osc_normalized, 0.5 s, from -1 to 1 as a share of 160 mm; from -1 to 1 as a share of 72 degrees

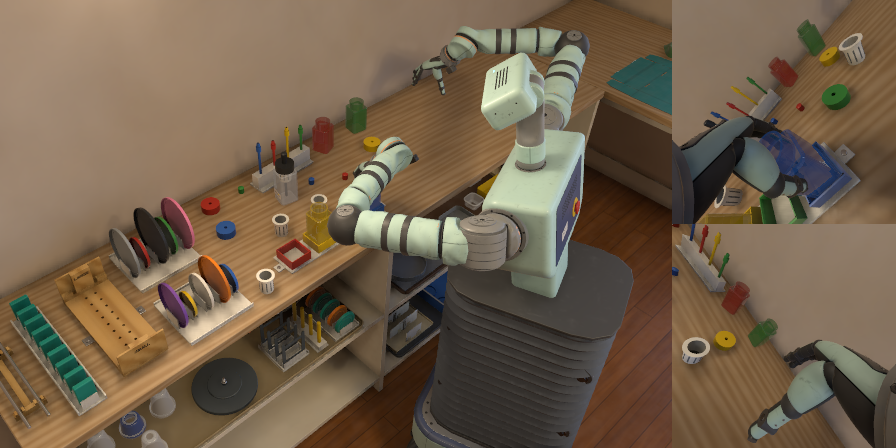R 483 -458 202, 0 1 -100, 99 -14 0, 81, tips 13 -10 103, 18 89 104, 3 90 105. L 489 -56 96, 0 0 -100, -94 35 0, 49, tips 12 -11 105, 20 -72 105, 6 -73 105. Base. Camera -126 1331 1361, 34 -65 -68, -89 -46 0

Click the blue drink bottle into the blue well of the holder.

[-0.003, 0.001, 0.002, 0.000, 0.000, 0.000, -1.00, 0.000, 0.000, 0.000, 0.000, 0.000, 0.000, 0.000, 0.000, 0.000, 0.001, 0.001, -0.078, 0.000, 0.000, 0.000, 0.15, 0.000, 0.000, 0.000, 0.000, 0.000, 0.000, 0.000, 0.000, 0.000, 0.000, 0.000, 0.000]
